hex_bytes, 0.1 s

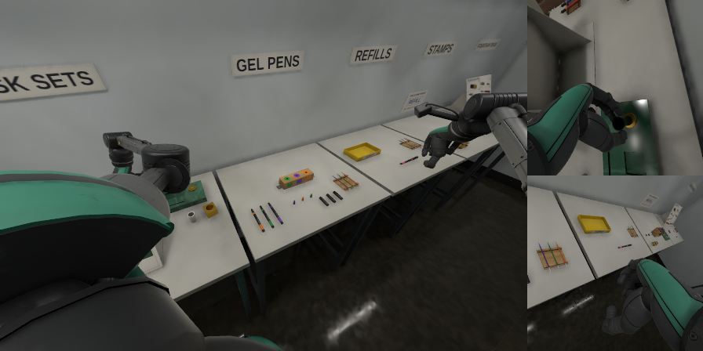R 486 313 446, 0 100 -1, 50 0 87, 26, tips 16 19 107, 16 76 108, 6 43 75, -10 40 66, -22 39 60. L -513 482 507, 20 94 26, 58 -33 74, 22, tips 15 -21 124, 24 -60 125, 6 -57 125, -10 -40 66, -21 -39 60. Base. Head 35 38. Camera 580, -1 63 78, 100 2 0

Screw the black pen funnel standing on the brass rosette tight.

800800800800800800B8A800800800800800800800800800800800800800800800800800800800800800CF0800800800800810800800814800800800800800800800800800800800800
